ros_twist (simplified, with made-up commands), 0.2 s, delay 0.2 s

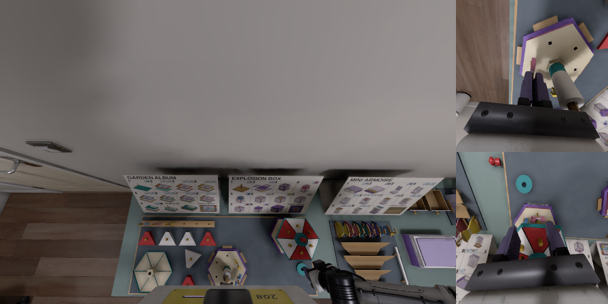R 22 -337 214, 0 0 -100, -25 97 0, 48. L -77 5 119, 0 1 -100, 100 0 0, 5. Base. Head 0 69. Camera 216 0 994, 36 0 -93, 0 -100 0

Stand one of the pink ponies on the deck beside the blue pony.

right_twist: {linear: {x: 0.000, y: 0.000, z: 0.000}, angular: {x: 0.00, y: 0.00, z: 0.00}}
right_gripper: {position: 0.048}
left_twist: {linear: {x: 0.000, y: 0.000, z: 0.000}, angular: {x: 0.00, y: 0.00, z: 0.00}}
left_gripper: {position: 0.023}
cmd_vel: {linear: {x: 0.000, y: 0.000}, angular: {z: 0.00}}
head: {pan: 0.00, tilt: 0.00}
